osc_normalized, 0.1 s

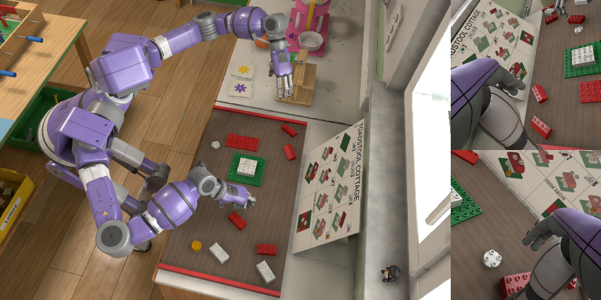R 550 -177 87, 0 0 -100, 94 33 0, 76, tips 15 1 124, 24 92 125, 6 92 126, -10 40 66. L 599 277 220, 0 0 -100, -50 86 0, 96, tips 15 12 123, 21 -106 124, 4 -106 125, -13 -107 122. Base. Camera 664 -801 1290, -13 56 -81, 97 24 0

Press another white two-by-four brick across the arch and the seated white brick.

[-0.008, -0.067, -0.006, 0.009, 0.000, -0.121, -0.58, 0.000, 0.000, 0.000, 0.000, 0.000, 0.000, 0.000, 0.000, 0.000, 0.000, 0.000, 0.000, 0.000, 0.000, 0.000, 0.000, 0.000, 0.000, -1.00, 0.000, 0.000, 0.000, 0.000, 0.000, 0.000, 0.000, 0.000, 0.000, 0.000, 0.000, 0.000, 0.000, 0.000, 0.000]
